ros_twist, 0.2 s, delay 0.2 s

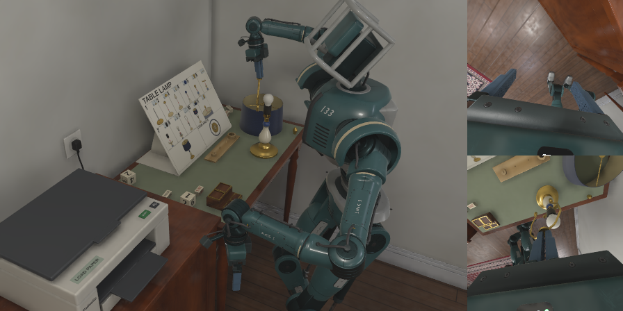R 195 -582 1100, -16 13 -98, -63 -78 0, 4. L 418 301 880, 0 1 -100, 0 -100 -1, 110. Base. Camera 586 1262 1885, -13 -83 -54, -99 13 4

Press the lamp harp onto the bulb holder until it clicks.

right_twist: {linear: {x: -0.062, y: 0.009, z: -0.006}, angular: {x: 0.00, y: 0.00, z: -0.04}}
right_gripper: {position: 0.000}
left_twist: {linear: {x: 0.000, y: 0.000, z: 0.000}, angular: {x: 0.00, y: 0.00, z: 0.00}}
left_gripper: {position: 0.110}
cmd_vel: {linear: {x: 0.000, y: 0.000}, angular: {z: 0.00}}
